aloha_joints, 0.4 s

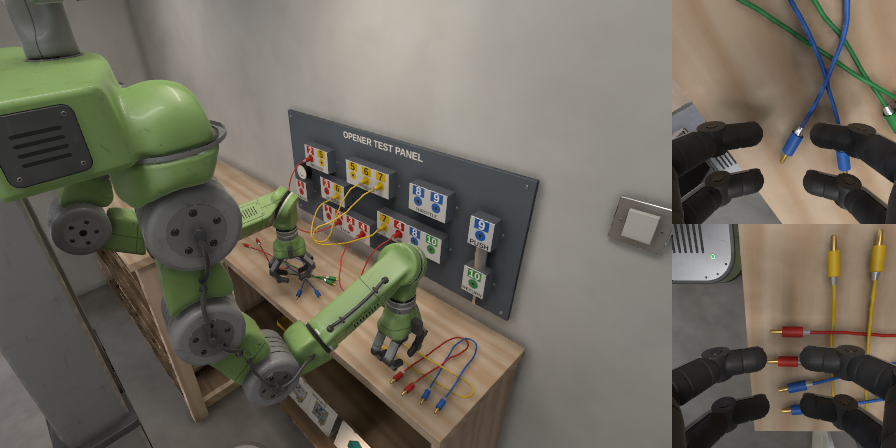R joints 11 -6 19 101 114 155 102, 422 -262 88, -1 0 -100, 100 3 -1, 20, tips 19 -18 130, 18 18 130, -18 18 130, -18 -18 130. L joints -4 -32 76 48 144 112 -62, 442 169 52, 0 -1 -100, 87 -49 1, 29, tips 19 24 131, 18 -22 131, -18 -21 131, -18 22 130. Torso joints 761. Base. Camera -57 -666 805, 54 67 -51, 76 -65 -6
[-0.072, -0.556, 1.332, 0.829, 2.510, 1.956, -1.074, 0.23, 0.019, 0.024, 0.131, 0.018, -0.022, 0.131, -0.018, -0.021, 0.131, -0.018, 0.022, 0.130, 0.184, -0.104, 0.337, 1.772, 1.993, 2.698, 1.783, 0.16, 0.019, -0.018, 0.130, 0.018, 0.018, 0.130, -0.018, 0.018, 0.130, -0.018, -0.018, 0.130, 0.761, 0.000, 0.000, 0.000]

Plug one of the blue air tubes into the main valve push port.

[-0.077, -0.523, 1.318, 0.790, 2.520, 1.927, -1.217, 0.14, 0.019, 0.018, 0.128, 0.018, -0.013, 0.128, -0.018, -0.013, 0.128, -0.018, 0.013, 0.128, 0.184, -0.103, 0.336, 1.770, 1.993, 2.697, 1.783, 0.16, 0.019, -0.018, 0.130, 0.018, 0.018, 0.130, -0.018, 0.018, 0.131, -0.018, -0.019, 0.130, 0.761, 0.000, 0.000, 0.000]
